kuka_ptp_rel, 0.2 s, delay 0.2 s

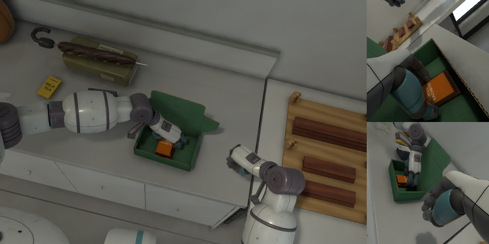R joints -5 34 38 120 74 -89 -40, 424 -490 201, 11 8 -99, 78 61 13, 0, tips 20 50 152, 30 64 155, 6 64 154. L joints 70 11 -90 82 83 -46 -41, 555 -254 37, 8 -5 -100, 22 97 -3, 59, tips 21 -8 153, 29 -88 155, 6 -88 154. Torso joints 561. Base. Camera 31 -229 1342, 43 -5 -90, 7 -99 9

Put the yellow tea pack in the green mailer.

L: GRIP(78.9)
L: SET_thumb({thumb_x 1.0, thumb_y -2.1, thumb_z 0.0})
L: SET_index({index_x 0.0, index_y -2.1, index_z 0.0})
L: SET_middle({middle_x 0.0, middle_y -1.2, middle_z 0.0})
